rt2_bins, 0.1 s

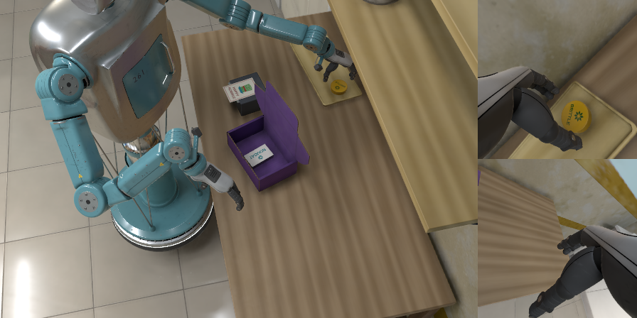R 493 -212 265, 0 0 -100, 100 0 0, 96, tips 15 -12 123, 21 106 124, 4 106 125. L 566 489 72, 0 -1 -100, -80 -59 1, 81, tips 15 2 125, 21 -95 126, 4 -95 126. Base. Camera 902 -762 1543, -28 45 -85, 87 48 -3

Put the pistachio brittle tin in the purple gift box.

0 128 128 128 128 128 128 0 128 128 128 128 128 128 128 128 128 129 128 126 128 128 129 39 128 128 128 128 128 128 128 128 128 128 128 128
